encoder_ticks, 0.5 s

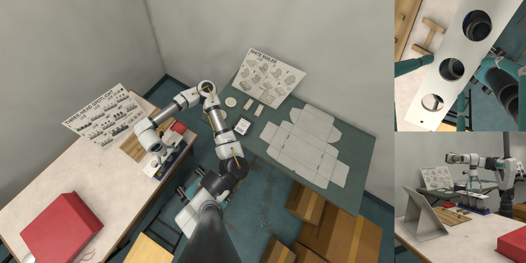R joints 107 31 -90 118 -81 91 77, 389 -16 149, 0 0 -100, -99 -17 0, 87, tips 0 -59 199, 39 24 199, -38 24 199. Torso joints 249. Base. Camera 132 -45 986, 26 -25 -93, -70 -71 0
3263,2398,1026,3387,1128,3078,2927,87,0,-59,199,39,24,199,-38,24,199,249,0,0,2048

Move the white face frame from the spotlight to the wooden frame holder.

3208,2359,983,3207,1061,3044,2782,72,0,-34,198,34,7,197,-32,7,197,249,0,0,2048
